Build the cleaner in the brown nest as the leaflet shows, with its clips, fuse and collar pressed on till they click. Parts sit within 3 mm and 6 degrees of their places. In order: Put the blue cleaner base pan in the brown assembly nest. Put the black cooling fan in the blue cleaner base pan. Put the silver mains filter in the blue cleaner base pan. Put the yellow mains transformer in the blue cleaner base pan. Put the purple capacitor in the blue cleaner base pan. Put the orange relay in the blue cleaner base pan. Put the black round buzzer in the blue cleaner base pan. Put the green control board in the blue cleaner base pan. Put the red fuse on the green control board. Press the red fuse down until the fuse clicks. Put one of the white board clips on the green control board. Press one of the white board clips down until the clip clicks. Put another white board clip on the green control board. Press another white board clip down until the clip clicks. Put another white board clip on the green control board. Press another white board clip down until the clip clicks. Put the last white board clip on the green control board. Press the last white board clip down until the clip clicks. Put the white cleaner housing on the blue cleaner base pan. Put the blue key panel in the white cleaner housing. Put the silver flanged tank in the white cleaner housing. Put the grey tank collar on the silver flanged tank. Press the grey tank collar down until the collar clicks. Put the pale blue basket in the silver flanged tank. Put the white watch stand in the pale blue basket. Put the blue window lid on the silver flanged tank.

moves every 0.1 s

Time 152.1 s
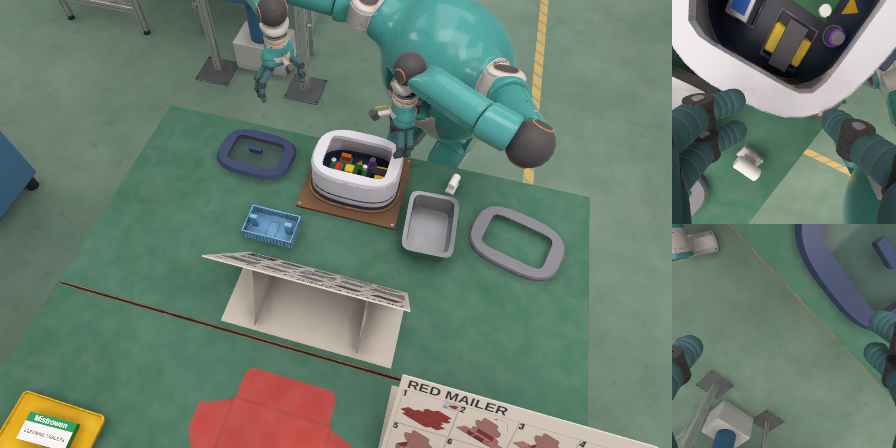C559 R460733498500600500417500444109t500437645i512562646m488562647e440696567 L537734448499600498471502596049t500534645i512467647m488467646e592679400

L513497482502449500500e529497500
L512497483501453500500e527496501
L509498487501464500500e520498501
L506499492501476500500
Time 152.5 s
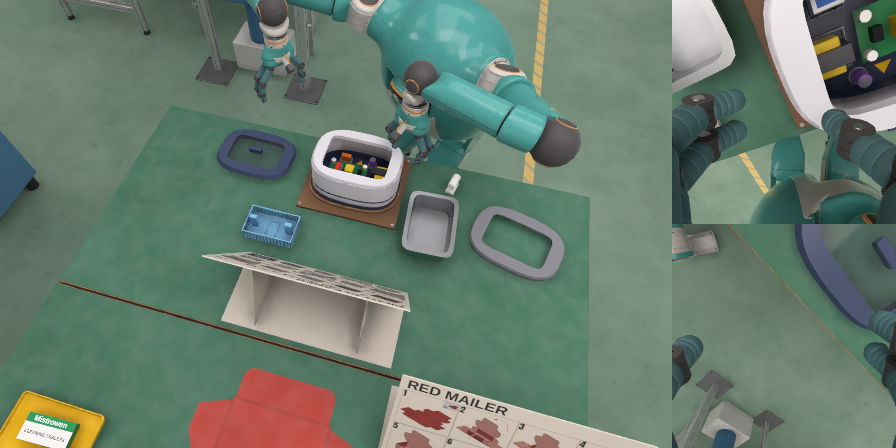C559 R460733498500600500417500444109t500437645i512562646m488562647e440696567 L542733441500600500421500561049t500534645i512467646m488467646e604678400

L503500496500487500500
hold
hold
hold
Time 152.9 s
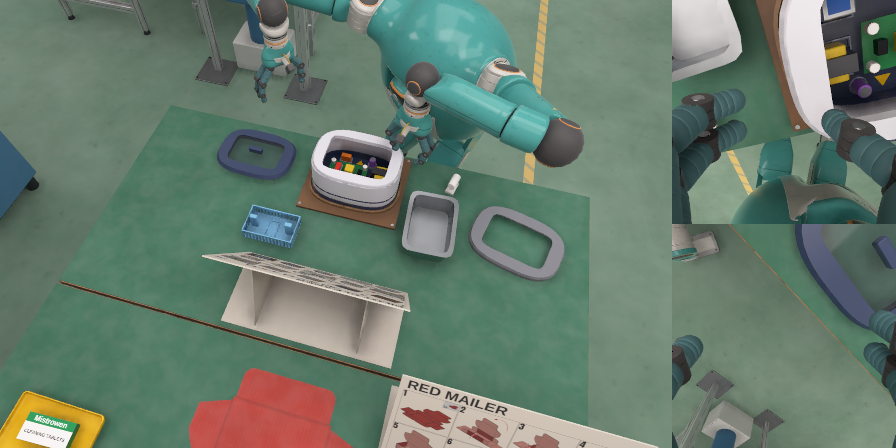C559 R460733498500600500417500444109t500437645i512562646m488562647e440696567 L542733441499600500416500555049t500534645i512467646m488467646e605678400

B500498506
B499494518
B499490530
B498486541
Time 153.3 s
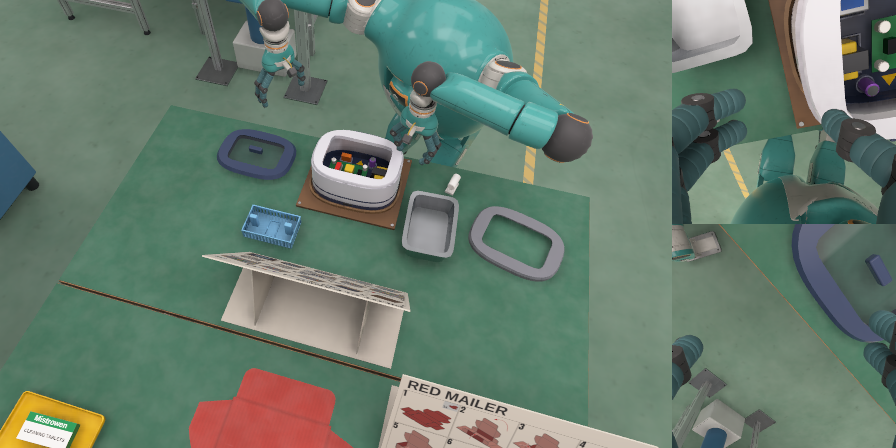C559 R460733493500600500421500439109t500437645i512562646m488562647e437696562 L546733441499600500413500550049t500534645i512467646m488467646e610678404

B498483552
B498481561
B498478568
B497476573
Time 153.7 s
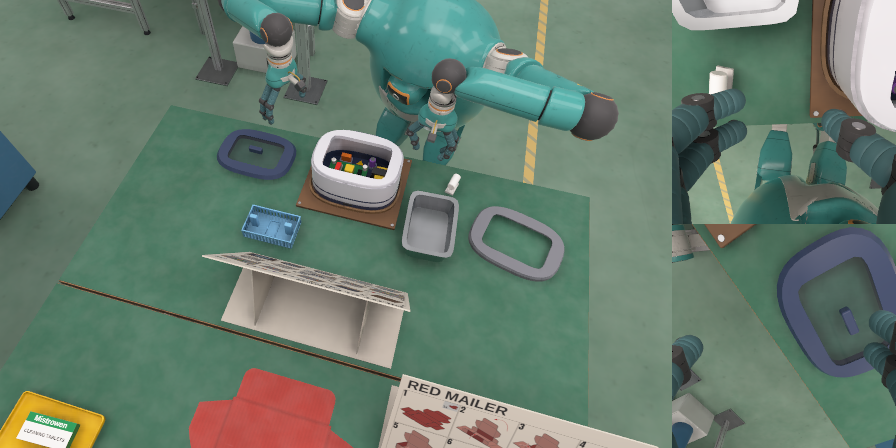C559 R463733481500600500432500427109t500437645i512562646m488562647e428696544 L557733443499600500406500535049t500534645i512467646m488467646e627678418

B497475576
B498476576
B498476575
B498477572
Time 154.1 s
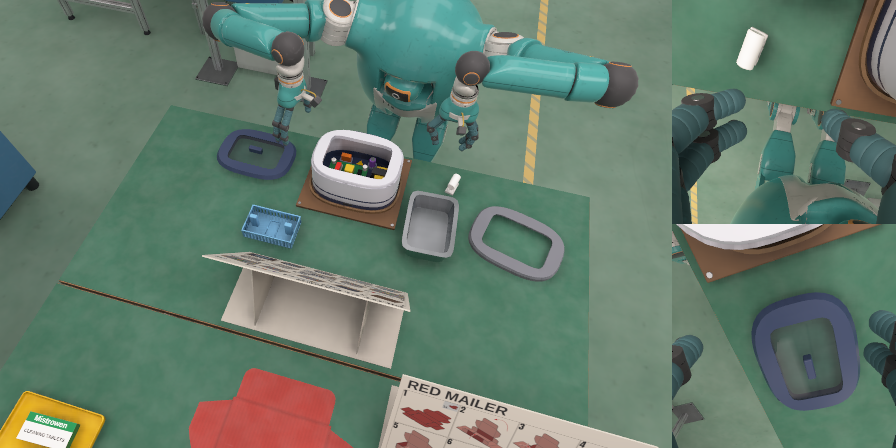C559 R472733462500600500453500412109t500437645i512562646m488562647e422696517 L572733450499600500400500510049t500534645i512467646m488467646e644678441

B498478567
B498481559
B498484551
B498487541
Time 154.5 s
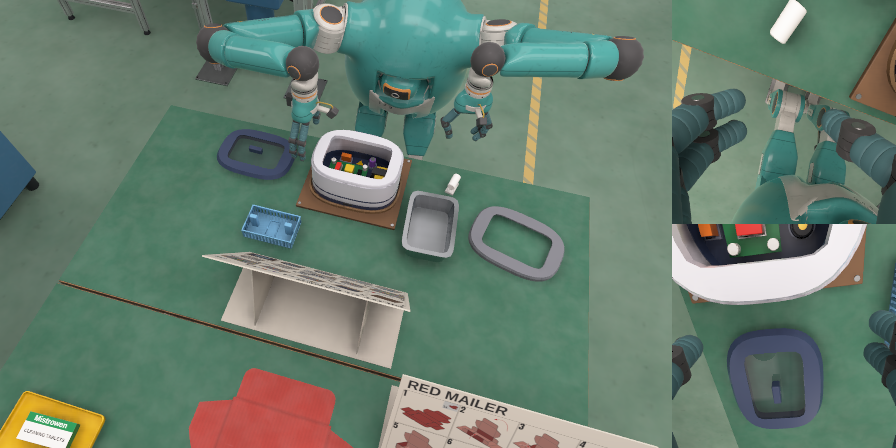C559 R479733453500600500467500406109t500437645i512562646m488562647e422696496 L580733456500600499400500494049t500534645i512467646m488467646e654678462

B499491529
B500495516
hold
hold
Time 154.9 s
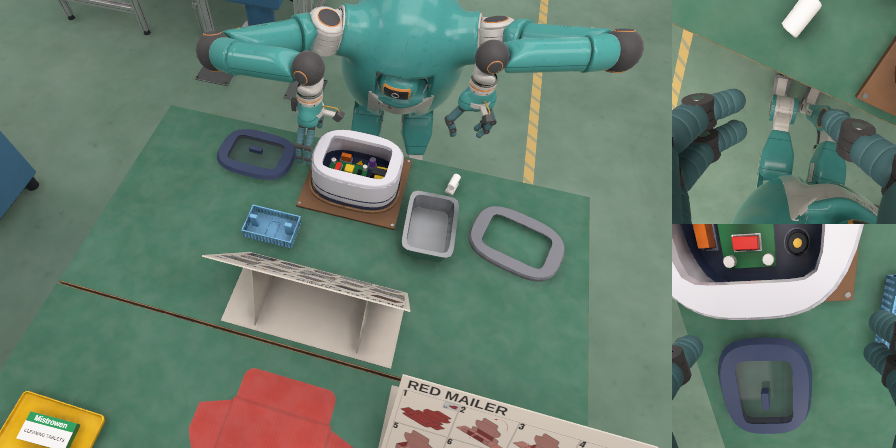C559 R483733449500600500473500404109t500437645i512562646m488562647e423696489 L582733458500600499401500488049t500534645i512467646m488467646e657678468

hold
hold
hold
R506496496 L503504490500497500500
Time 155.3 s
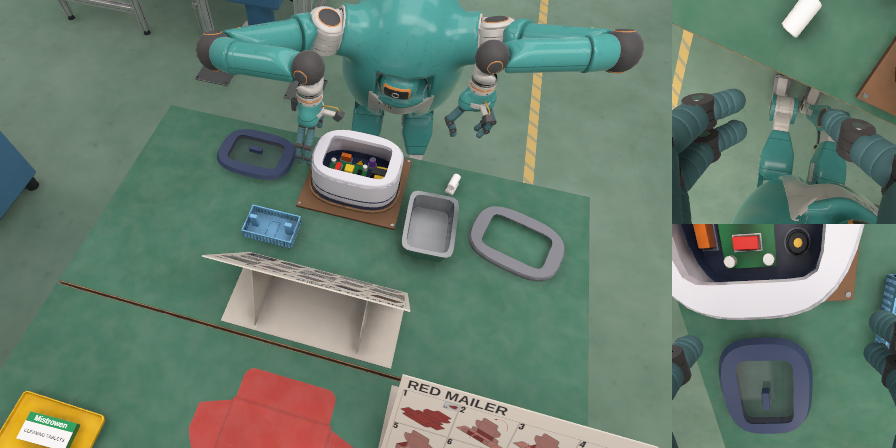C559 R483733449500600500472500404109t500437645i512562646m488562647e423696489 L582733458500600499401500488049t500534645i512467646m488467646e657678468

R515492491 L507509479500493500500
R530497483500499500500e522494473 L512514467500488500500
R541505477e530494466 L515518457500485500500
R548509472500499500500e538498461 L517521451500483500500
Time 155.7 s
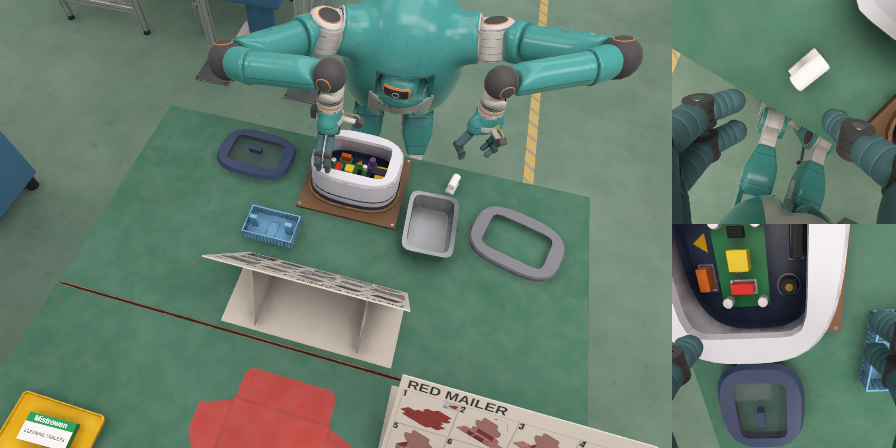C559 R497732441500600500474500404109t500437645i512562646m488562647e432694478 L588740442500600500405500469049t500534645i512467646m488467646e658682467

R552510470e543501461 L518523448500481500500
R552509470500499500500e547495466 L518523447499481500500
R552509471e547493472 L518522447499481500500
R551509471499499499500 L518522447499481500500
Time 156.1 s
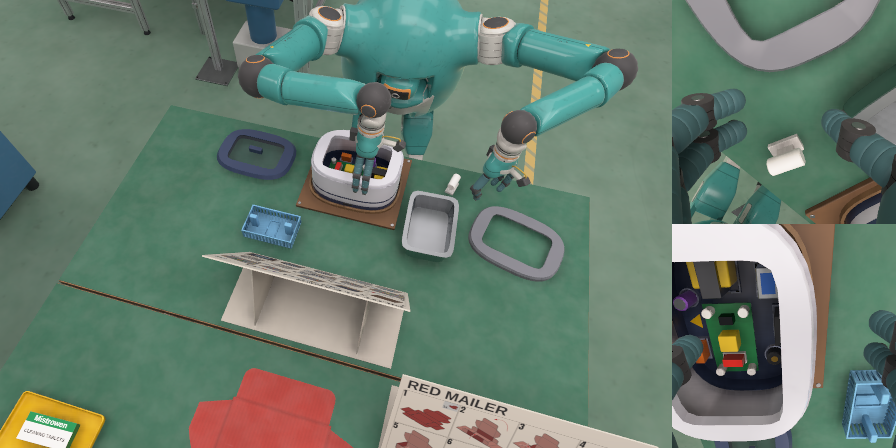C559 R520736428499600501475501403109t500437645i512562646m488562647e452693463 L596750419500600501417500444049t500534645i512467646m488467646e657688464

R552508470499499499500 L518522447499481500500
R552509470 L517523447499481500500e485511484
R552509471499499500500 L517522447499482500500e481512482
R552510471499498499500 L516521449499483500500e478513481
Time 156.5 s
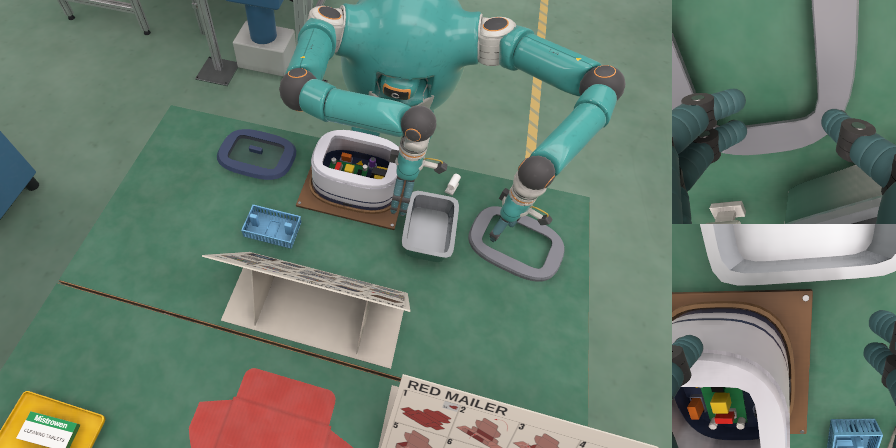C559 R543740415499600501476500403109t500437645i512562646m488562647e476694454 L604760397500600501436501423049t500534645i512467646m488467646e651693456

R551513471 L515520454499484500500
R542521475 L511514465499488500500
R531530482499499500500 L507510477499492500500
R517531490 L502504488499495500500
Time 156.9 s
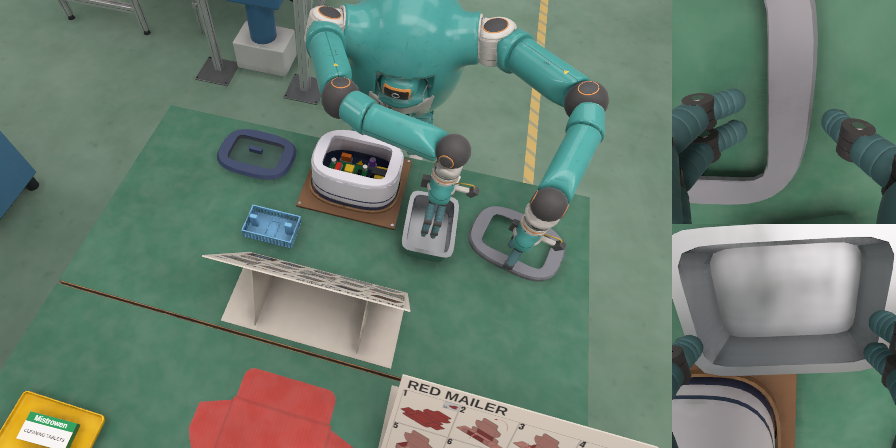C559 R558749407500600501478501403109t500437645i512562646m488562647e500699453 L609765384500600501449500414049t500534645i512467646m488467646e642699450

R505524496
R500513499
hold
hold
hold
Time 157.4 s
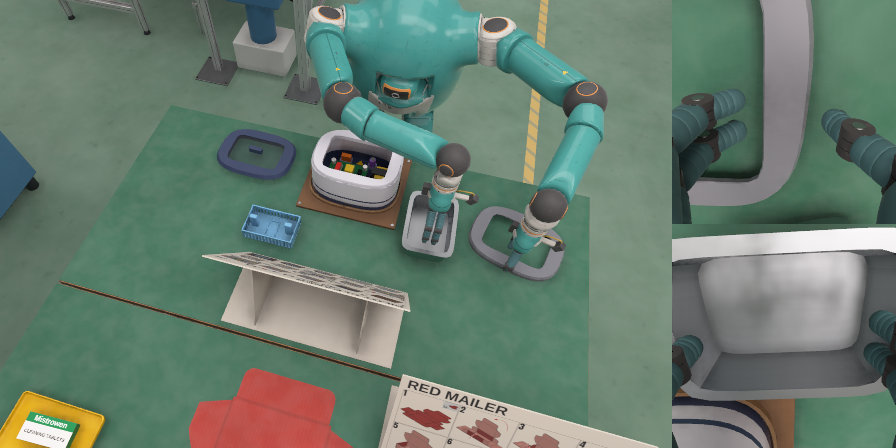C559 R560755406500600500478500402109t500437645i512562646m488562647e501703452 L609766383500600500450500413049t500534645i512467646m488467646e642699450

R500508499t500492500i500508500m500508500
R500516499t500490500i500510500m500510500
R500520500
R500522500m500504500
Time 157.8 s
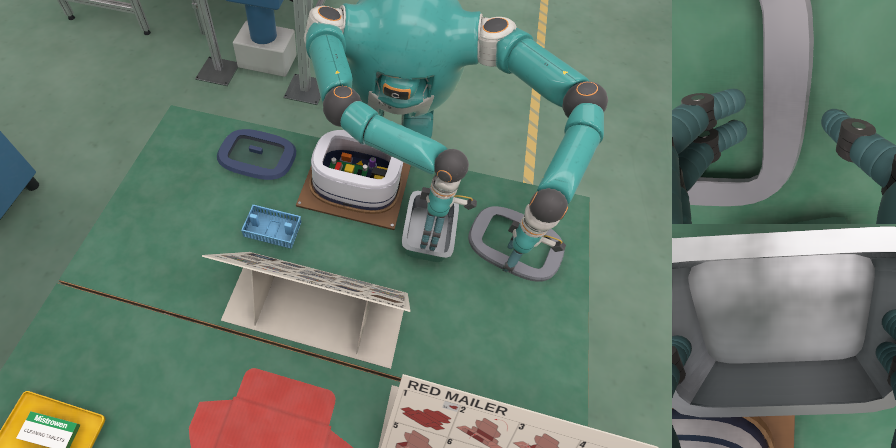C559 R560761405500600500478500402126t500428645i512572646m488572646e501706452 L609766383500600500450500413049t500534645i512467646m488467646e642699450

R501523500
R500522500i500501500
R500517500t500498500
R500510500t500496499m500503499
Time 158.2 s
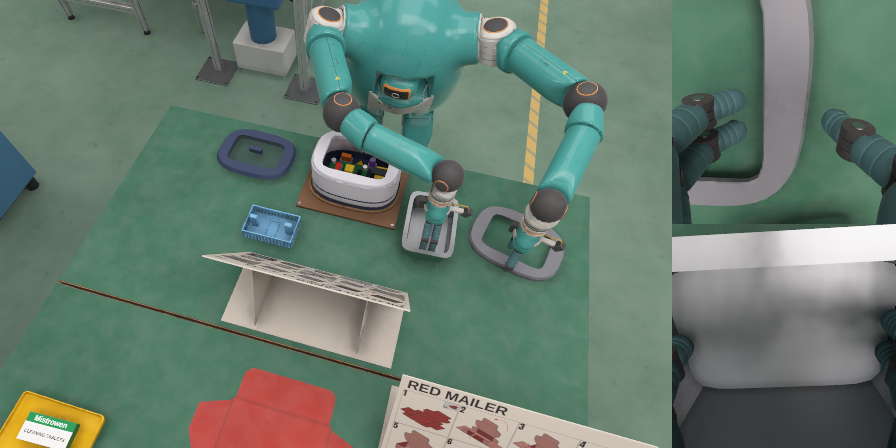C559 R560769405500600500478500402123t500430646i512570647m488570647e501710452 L609766383500600500450500413049t500534645i512467646m488467646e642699450

R500505500t500495499i500504499m500504499
Rt500494498
Rt500493498i500505499m500505499
Rt500492497i500506498m500506498
Rt500491497
R500502500t500490496i500507497m500507497
hold
Rt500489495i500508496m500508496
Ri500509496m500509496
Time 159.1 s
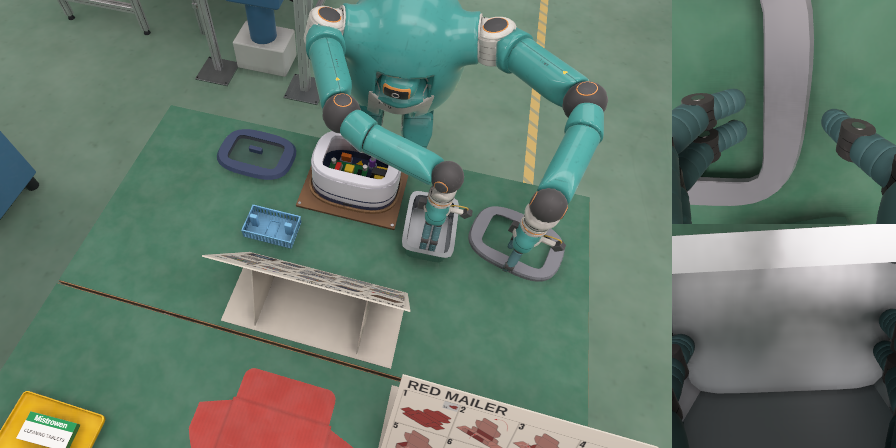C559 R560770405500600500478500402122t500430647i512570648m488570648e501711452 L609766383500600500450500413049t500534645i512467646m488467646e642699450

Rt500488494
R500500500i500510496m500510495
R500490500t500487494i500511496m500511495
R500476500t500486494
R499458500500501499500t500485494i500512496m500512496
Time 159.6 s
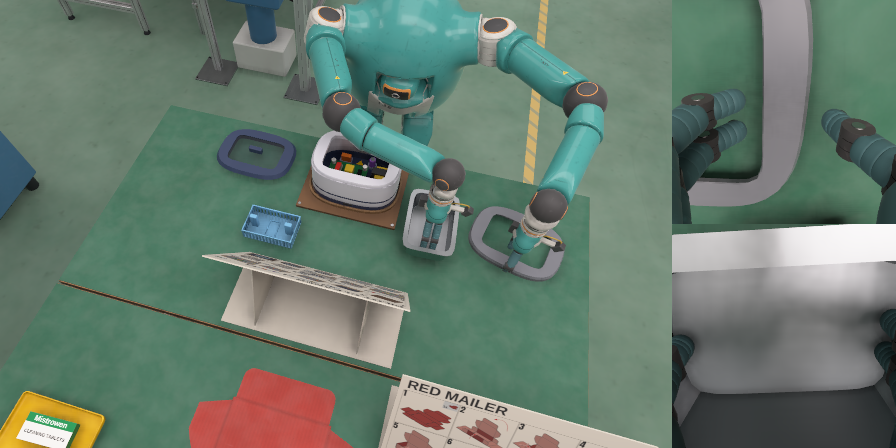C559 R560768405500600500478500402123t500430646i512570648m488570647e501708452 L609766383500600500450500413049t500534645i512467646m488467646e642699450

R496448503500504500500i500512495
R486446512500513500500m500513495
R476452522501524500500t500484493i500513494
R464462530501534500500
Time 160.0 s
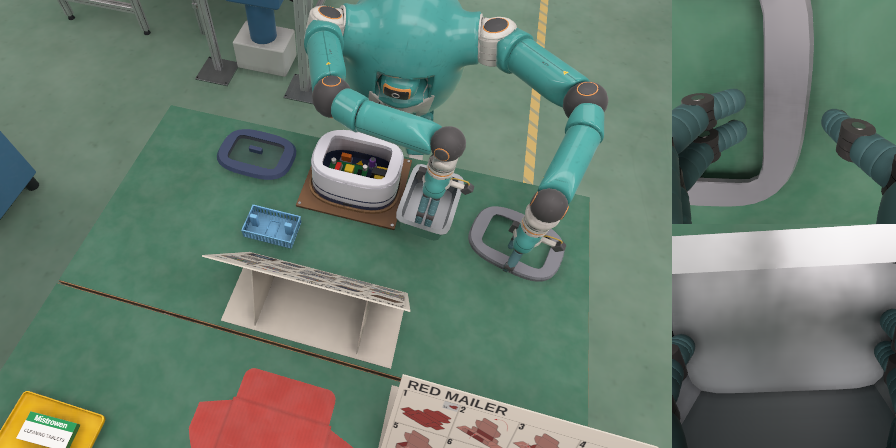C559 R554744410501600500459500409123t500430647i512570648m488570648e493697452 L609766383500600500450500413049t500534645i512467646m488467646e642699450

R458470536501540500500i500514494m500514494
R455474538501543501500
R456475539501544501500i500515493m500515493e447480517
R456474539501544500500t500483492
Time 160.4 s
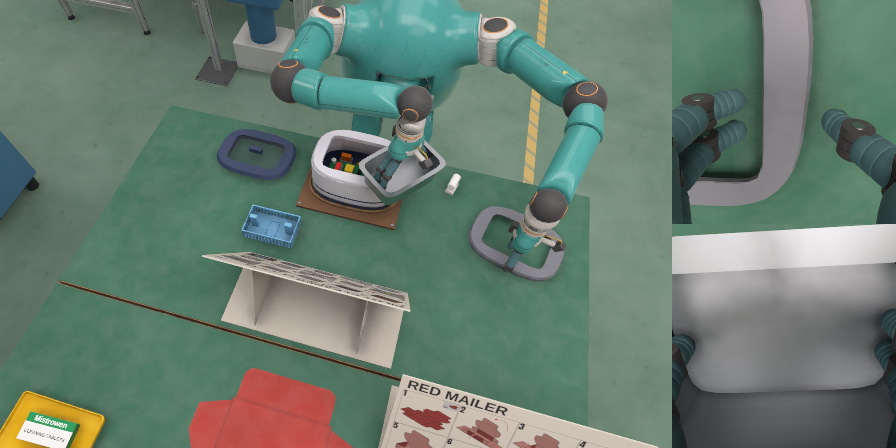C559 R536732426500600499413500450123t500431647i512570648m488570648e468689457 L609766383500600500450500413049t500534645i512467646m488467646e642699450

R456476539501543500500i500515493m500515493
R455479539501544501500i500515493m500515493
R457487537502542501500i500515493m500515493
R469511528501531500500e466499523
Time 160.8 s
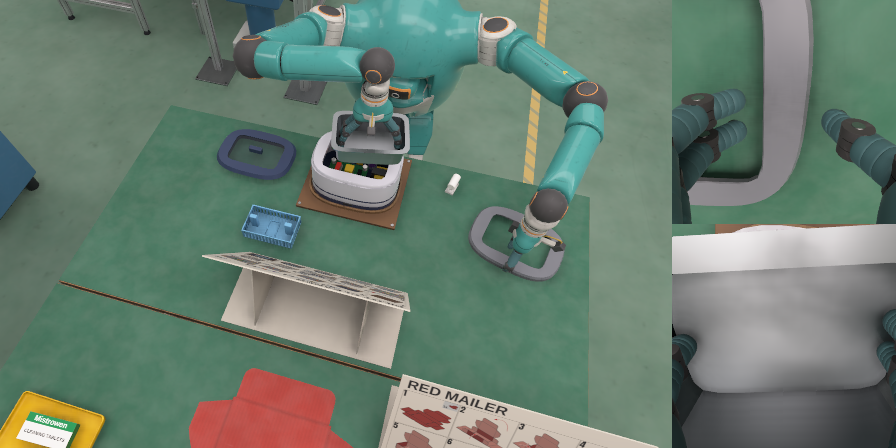C559 R517724443500600500401500512123t500432647i512572647m488572647e448682469 L609766383500600500450500413049t500534645i512467646m488467646e642699450

R483535516501517500500t500481492i500515493m500515493e477510512
R493539506501507500500i500515493m500515493e488514503
R498528501501502500500m500516493e496510499
R500514501t500480491i500516493e499507498
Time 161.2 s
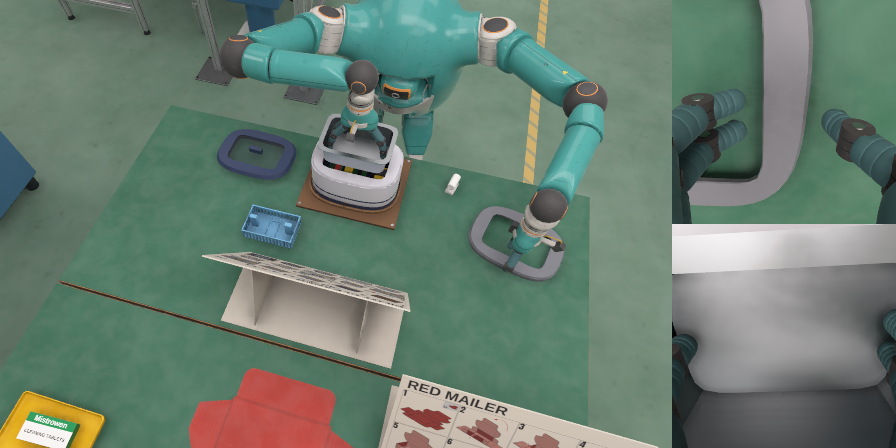C559 R512738447501600500404501527123t500432647i512572647m488572647e441687472 L609766383500600500450500413049t500534645i512467646m488467646e642699450

Re500502499
hold
Rt500479490i500516492m500516492
R500500500
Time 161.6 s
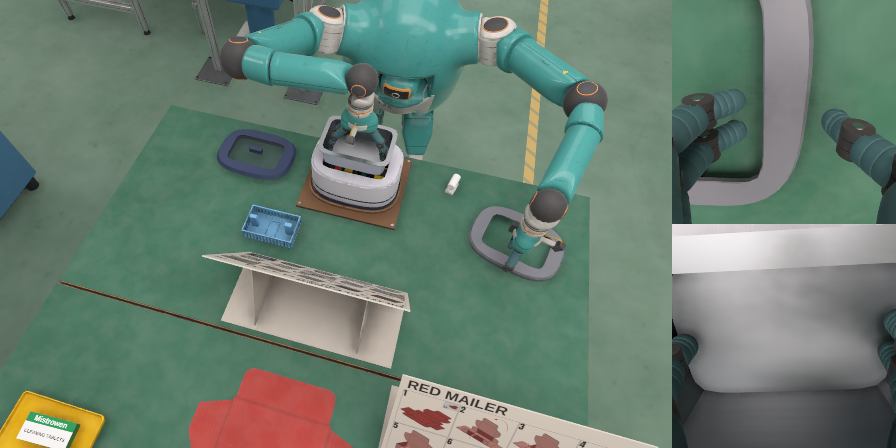C559 R512739447501600501404501527123t500432647i512572647m488572647e441687472 L609766383500600500450500413049t500534645i512467646m488467646e642699450

Rt500478490
R501501500t500478490
R501504499499500500500
R501510499498501500500
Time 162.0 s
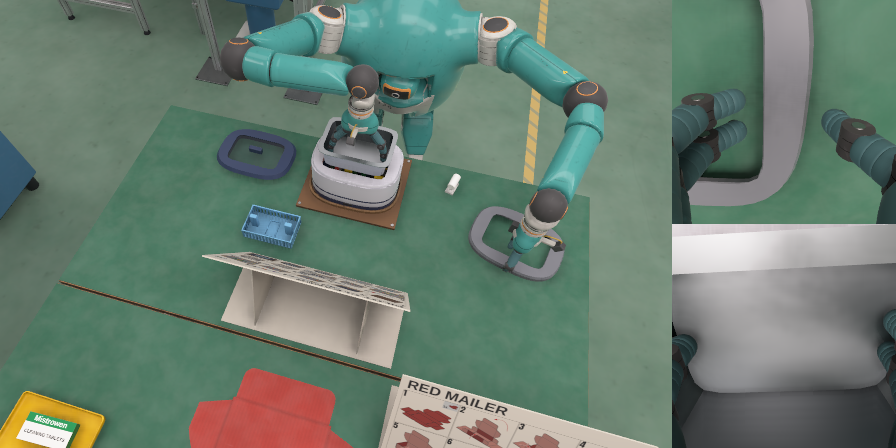C559 R512740447501600500404501527123t500432647i512572647m488572647e441688472 L609766383500600500450500413049t500534645i512467646m488467646e642699450

R501518499m500517492
R500523500t500478490i500517492
R500524500
R500521500
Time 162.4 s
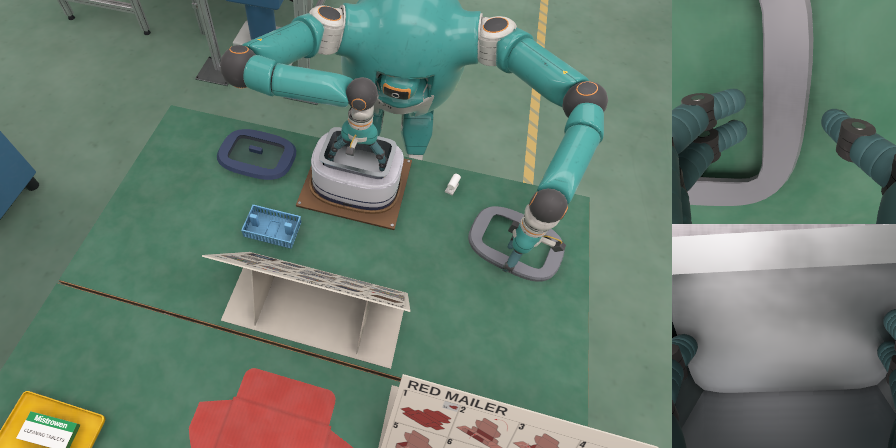C559 R513750447501600499404501528123t500432647i512572647m488572647e441692470 L609766383500600500450500413049t500534645i512467646m488467646e642699450

R500514500t500477490
R500509500i500517491m500517491
R500508500
R500506500t500477489m500518491
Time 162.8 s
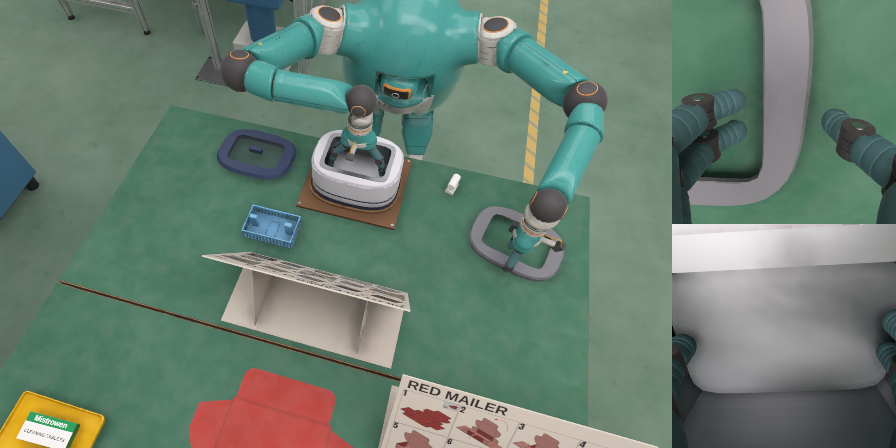C559 R513754447501600499404502528123t500431647i512571647m488571647e440695470 L609765383500600500450500413049t500534645i512467646m488467646e642699450

Rt500477489i500519491
Rt500476488
Rm500519491
Ri500519491
Rt500494496i500501498m500501498
R500501500t500499498i500496500m500497500
Rt500501498i500495500m500495500
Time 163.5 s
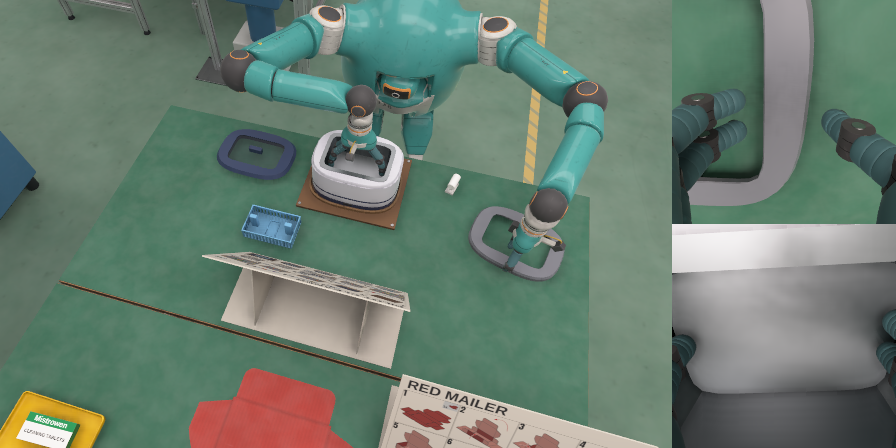C559 R513754447501600499404501528122t500431646i512570646m488571646e440695470 L609766383500600500450500413049t500534645i512467646m488467646e642699450

Rt500503500i500493501m500494501
Rt500504500m500494500
R500499500i500499500m500498500
Rt500517503i500485503m500486503
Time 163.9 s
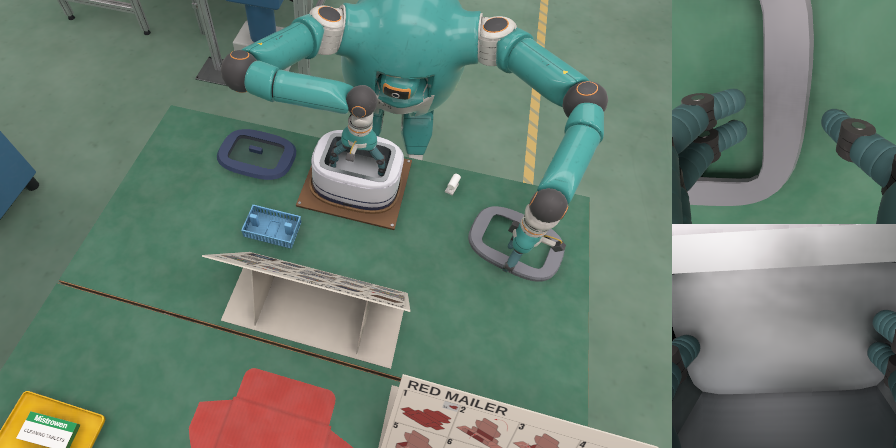C559 R513754447501600499404501528113t500435646i512565647m488564646e441695470 L609766383500600500450500413049t500534645i512467646m488467646e642699450

Rt500539501i500468502m500469503
Rt500498500i500499500m500499500 L500502499t500495500i500505500m500505500
R500501500499500499500t500499500i500499500m500498500 L500507499
R500496500t500502499i500499500m500496500 L500511498t500495500i500505500m500505500
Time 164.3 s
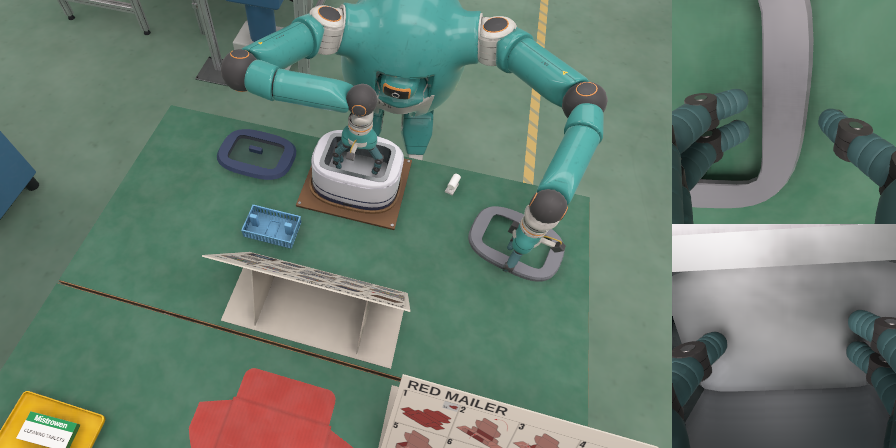C559 R513754447501600498404502528089t500447648i512553649m488553649e440694470 L609767383500600500450500413043t500531646i512470647m488470647e641699449

R499483500t500489497i500510498m500510498e499490504 L500512499500501499500t500495500i500505500m500505500
R500471500e500484505 L500509500t500495500i500505500m500505500
R500465501e501483505 L500507500500500500500t500495500i500505500m500505500
R500469500e502485504 L500504500t500495500i500505500m500505500
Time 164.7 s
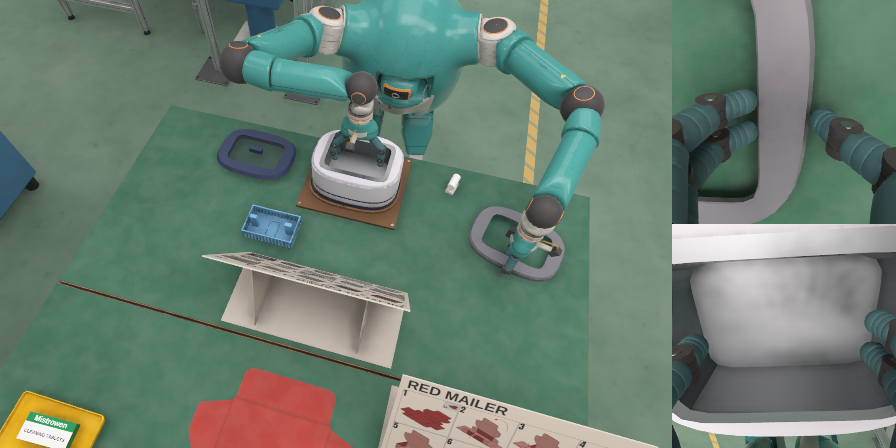C559 R513743447502600498404502528106t500438646i512561647m488561647e441689472 L609771383500600500450500414033t500525645i512475647m488475647e641701449

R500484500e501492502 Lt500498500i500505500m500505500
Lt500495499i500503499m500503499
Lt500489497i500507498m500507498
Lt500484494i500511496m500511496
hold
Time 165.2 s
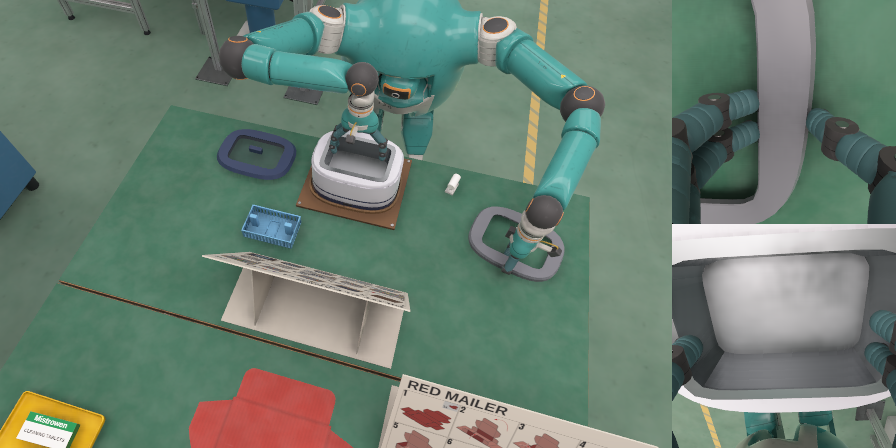C559 R513739447502600498404502528109t500436645i512563647m488563647e441687472 L609771382500600500450500414028t500522645i512477646m488477646e641701449

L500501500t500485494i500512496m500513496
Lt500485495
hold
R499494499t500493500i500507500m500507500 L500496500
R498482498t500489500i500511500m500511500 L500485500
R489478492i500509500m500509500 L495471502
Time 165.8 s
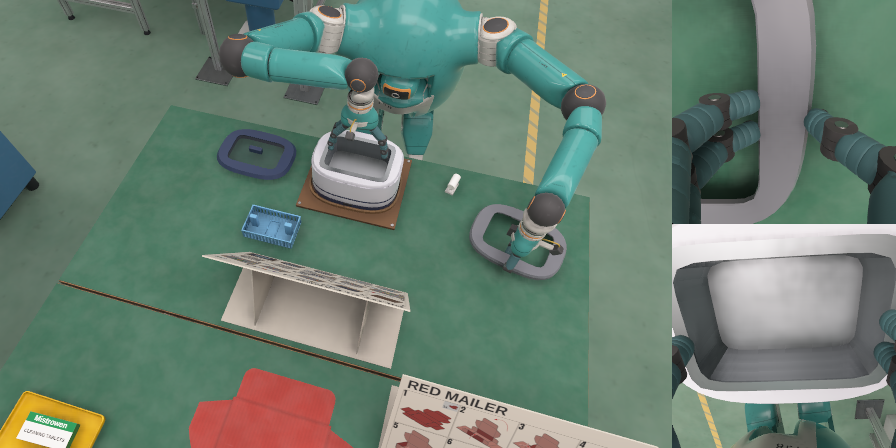C559 R512734446502600498404502528126t500428645i512572647m488572647e441686473 L609767382500600500450500414027t500522645i512477646m488477646e641700449

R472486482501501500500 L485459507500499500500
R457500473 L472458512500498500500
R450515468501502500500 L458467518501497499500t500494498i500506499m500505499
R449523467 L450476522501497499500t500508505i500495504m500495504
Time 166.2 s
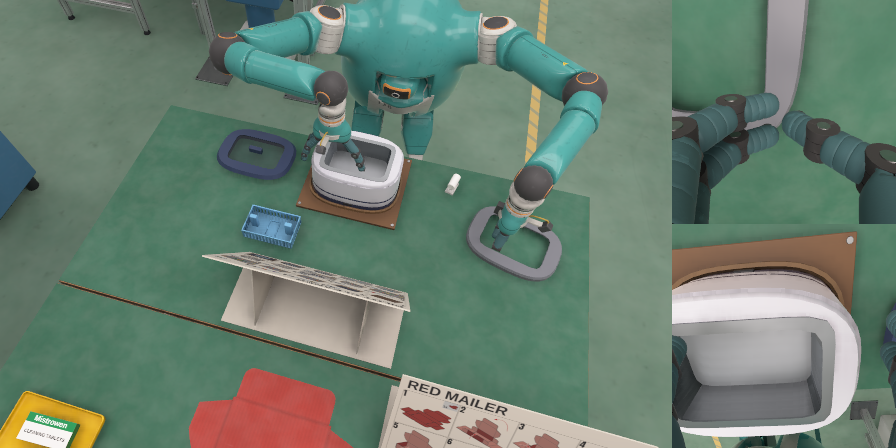C559 R493736434502600500405502530126t500425645i512574647m488574647e434689478 L594751389501600500453500412000t500507640i512489643m488490643e639692450

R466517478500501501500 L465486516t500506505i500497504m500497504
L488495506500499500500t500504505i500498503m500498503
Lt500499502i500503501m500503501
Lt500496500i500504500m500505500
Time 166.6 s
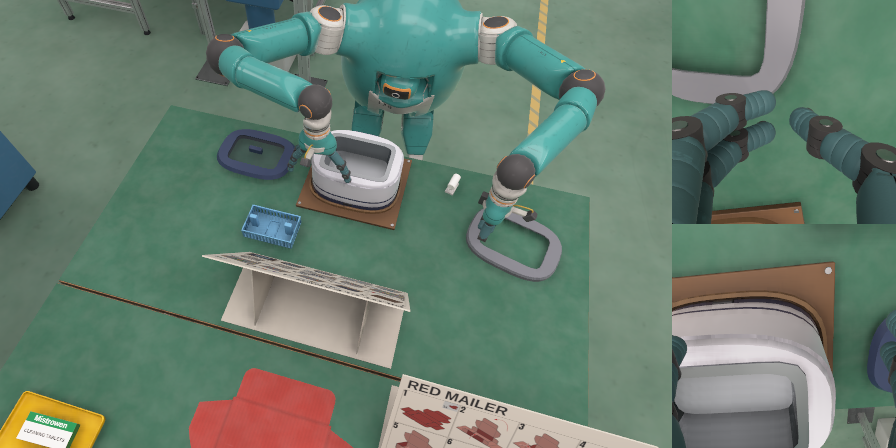C559 R488739430501600499405501531126t500425645i512574647m488574647e431691480 L588749392501600500454500411007t500512646i512487647m488488647e636690449

R500500500 Lt500495500i500505500m500505500
Lt500495500i500505500m500505500
L500500500t500498500i500502500m500502500
R496503497 L503502499t500512500i500490500m500490500
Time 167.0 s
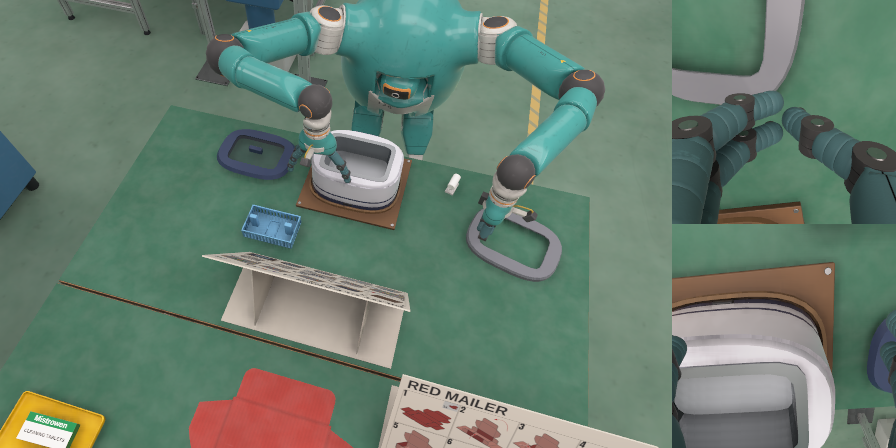C559 R487739430501600499405501531126t500425645i512574647m488574647e431691480 L588749392501600500454500411000t500508645i512491647m488492647e636690449

R488507493 L507506497t500521500i500481500m500480500
R478513487500501500500 L512512494500501500500t500525500i500477500m500476500
R470518480500502500500 L517516491t500517500
R464522476 L521520489500501500500
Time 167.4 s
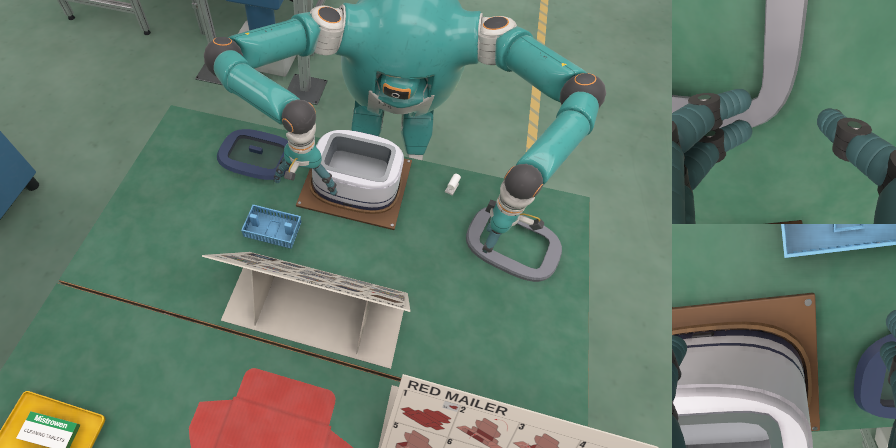C559 R479744425501600499405501532126t500425645i512574647m488574647e429694481 L593753389501600500453500412043t500531646i512471647m488471647e637693449

R459525474500502500500 L525523487500502501500
R460524475500502501500 L524522488
R463522477 L522519489500501500500
R471518481500501501500 L517515492
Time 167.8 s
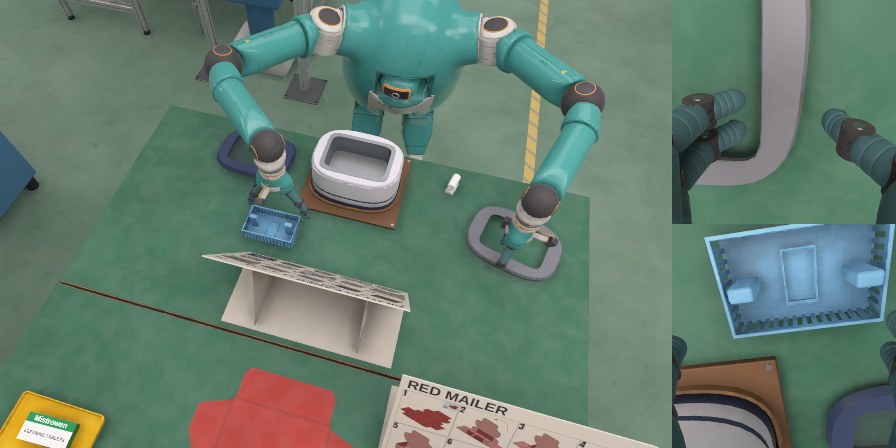C559 R460755413500600500406500534126t500425645i512574647m488574647e428700481 L605763384500600500451500413050t500534646i512467647m488467647e640698449

R478513486 L512511494500501500500
R488507492 L507506497
R496503497 L502502499
hold
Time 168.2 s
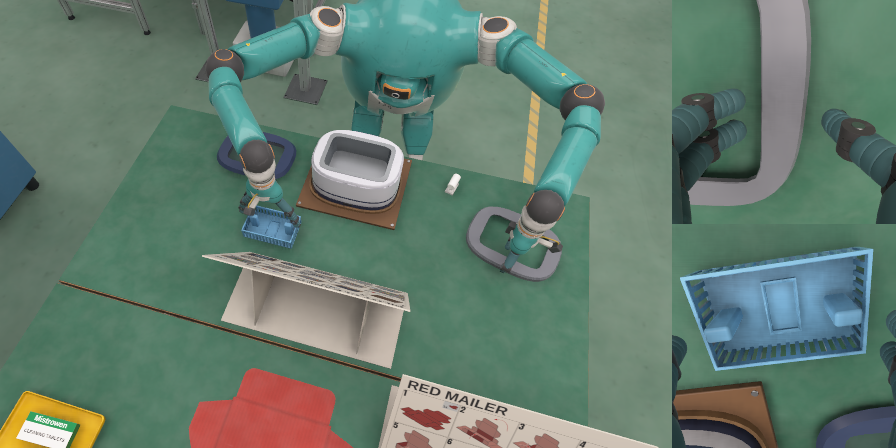C559 R456758410500600500406500535126t500425645i512574647m488574647e429702479 L607766382500600500451500413050t500534646i512467647m488467647e640700449

hold
L500501500t500499500i500501500m500501500
L500505500t500495500i500505500m500505500
L500510500499500500500
L500511500t500495500i500505500m500505500
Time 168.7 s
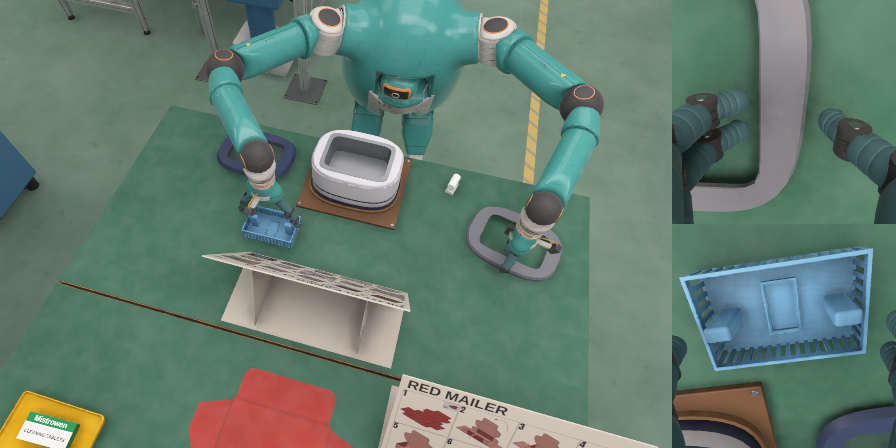C559 R456758410500600500406500535126t500425645i512574647m488574647e429702480 L607768382500600500450500413043t500531646i512470647m488470647e640701449

L500510500t500494500i500505500m500505500
L500508500t500494500i500505500m500505500
L500505500t500494500i500505500m500505500
L500502500t500494500i500505500m500505500
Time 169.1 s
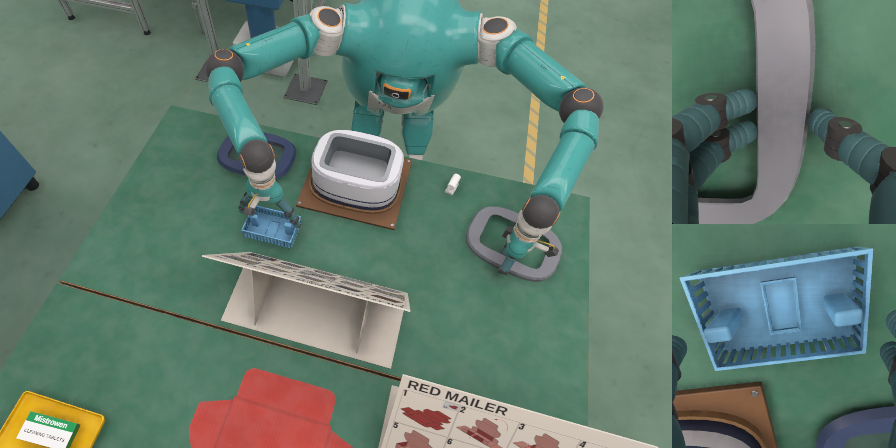C559 R456758410500600500406500535126t500425645i512574647m488574647e429702480 L607771382500600499450500413032t500525646i512475647m488475647e641702449

Lt500498500i500501500m500501500
Lt500493497i500505498m500505498
R500500500 Lt500488495i500509497m500510497
Lt500484494i500512496m500512496
Lt500486495
Lt500486495i500512496m500512496
Li500512497m500512497
L500499500
L500489500
